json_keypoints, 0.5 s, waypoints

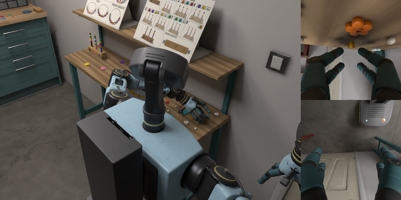R 251 -350 1072, 0 0 -100, 0 100 0, 112, tips 19 -66 131, 19 66 131, -19 66 131, -19 -66 131. L 585 187 837, 44 -71 -55, 85 53 0, 28, tips 18 22 131, 19 -22 131, -19 -22 131, -19 22 131. Base. Camera -331 -436 1706, 52 62 -58, 77 -64 1
{"right": {"points": [251.1, -350.6, 1191.5, 250.6, -415.9, 1071.3, 250.9, -284.2, 1071.8], "thumb": [18.5, -65.9, 131.1], "index": [18.6, 65.7, 131.2], "middle": [-18.6, 65.7, 131.2], "ring": [-18.6, -65.8, 131.2]}, "left": {"points": [532.7, 271.7, 903.6, 605.8, 199.3, 837.4, 565.1, 174.0, 837.5], "thumb": [18.5, 21.8, 131.2], "index": [18.6, -22.4, 131.2], "middle": [-18.6, -21.9, 131.1], "ring": [-18.6, 21.9, 131.1]}, "base": [0.0, 0.0, 0.000]}

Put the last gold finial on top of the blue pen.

{"right": {"ring": [-18.6, -65.7, 131.2]}, "left": {"points": [533.3, 270.8, 893.4, 605.6, 197.8, 827.5, 567.5, 173.8, 827.6], "thumb": [18.5, 19.3, 131.2], "index": [18.6, -17.4, 131.2], "middle": [-18.6, -19.5, 131.0], "ring": [-18.6, 19.5, 131.1]}, "base": [0.1, -0.2, 0.000]}
